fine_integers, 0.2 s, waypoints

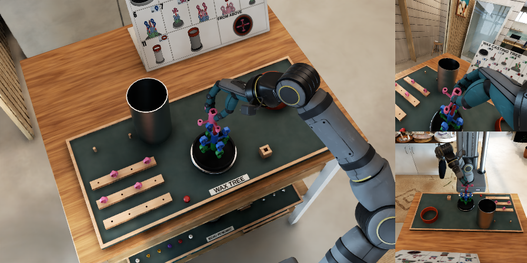R 498 -3 229, -5 50 -87, 99 11 0, 12, tips 13 26 105, 20 50 105, 6 50 105. Base. Camera 103 209 968, 43 -19 -88, -41 -91 -1
49775,-280,22902,-18055,-20257,-4875,1151,1282,2562,10458,2041,4954,10528,551,4993,10515,0,0,0

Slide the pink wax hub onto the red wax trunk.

49522,-1083,22067,-17862,-20393,-4829,0,1384,3653,10162,1924,4407,10339,513,4614,10377,1,4,-1
